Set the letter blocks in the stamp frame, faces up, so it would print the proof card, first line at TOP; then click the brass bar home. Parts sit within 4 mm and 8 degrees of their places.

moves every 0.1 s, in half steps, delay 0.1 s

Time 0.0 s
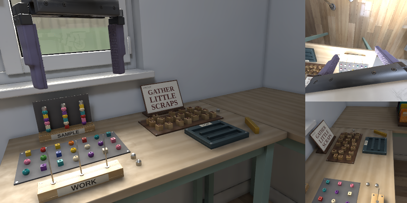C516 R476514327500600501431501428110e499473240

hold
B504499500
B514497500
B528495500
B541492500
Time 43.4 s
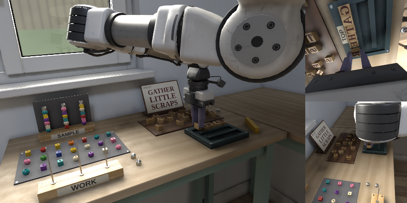C516 R537578431500600500544500410025e466494381

R500500500
hold
R502504500
R502510500
R502512502
R502512502
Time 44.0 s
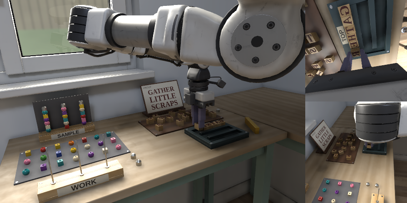C516 R537579431500600500544500410025e466495381

R502512500
R502512500
R502510500
R504506502
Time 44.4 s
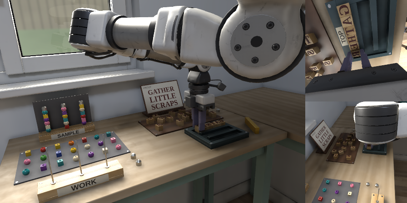C516 R538581431500600500544500410025e466496382

hold
hold
hold
R500500500500500500510
R500500500500500500508
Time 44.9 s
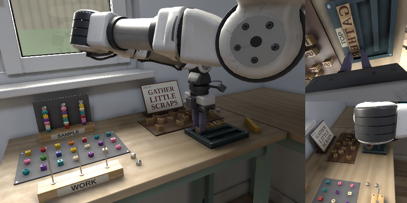C516 R538582432500600500544500410025e467496383

hold
hold
R500492500
R500474500
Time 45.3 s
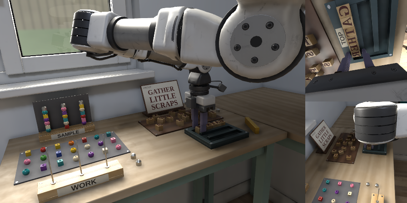C516 R538582432500600500544500410033e467496383

R498462514500502500500
R497468544500504500500
R496478572500504500500
R494486588500506500500
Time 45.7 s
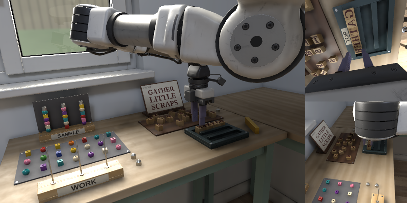C516 R538575437500600500542500409033e469494385

R493492596500506500500
R495498598500506500500
R495506596500506500500
R493512592500506500500
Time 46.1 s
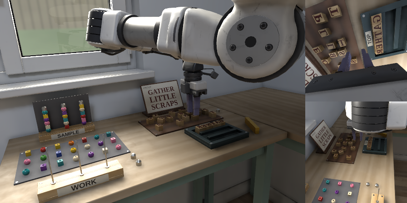C516 R536574457500600500539500408033e477496394

R493516580500506500500
R495518558
R498514536
hold
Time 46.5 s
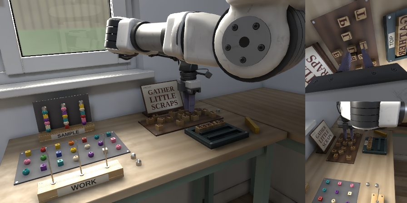C516 R535577472500600499536499407033e484500401

R500502504
hold
hold
R502512500
